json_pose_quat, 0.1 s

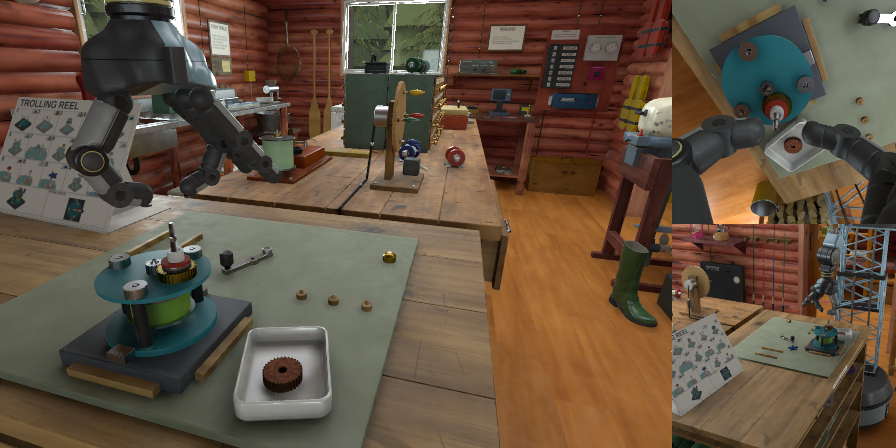R 830 5 1091, 0 -1 -100, -50 -86 1, 32, tips 0 -29 158, 30 125 157, 0 26 160, -30 123 159. Camera 551 377 1223, 21 -91 -35, -97 -23 1
{"arm": {"position": [0.830, 0.005, 1.091], "rotation": [0.003, 0.965, -0.261, 0.001], "gripper": 0.032, "thumb": [0.000, -0.029, 0.158], "index": [0.030, 0.125, 0.157], "middle": [0.000, 0.026, 0.160], "ring": [-0.030, 0.123, 0.159]}}

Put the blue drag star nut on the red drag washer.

{"arm": {"position": [0.840, -0.009, 1.088], "rotation": [0.003, 0.993, -0.118, 0.001], "gripper": 0.031, "thumb": [0.000, -0.028, 0.158], "index": [0.030, 0.124, 0.157], "middle": [0.000, 0.025, 0.160], "ring": [-0.030, 0.125, 0.156]}}
